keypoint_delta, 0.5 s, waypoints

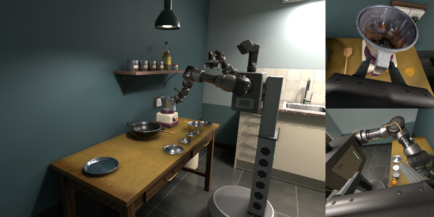R 431 32 1769, -21 49 -85, -97 2 25, 110. L 114 374 1859, -48 71 52, 74 0 67, 50. Camera 612, 0 22 98, 100 -2 0

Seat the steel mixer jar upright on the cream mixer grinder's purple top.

R500500499501500501501500501 L540447457500500500500500500
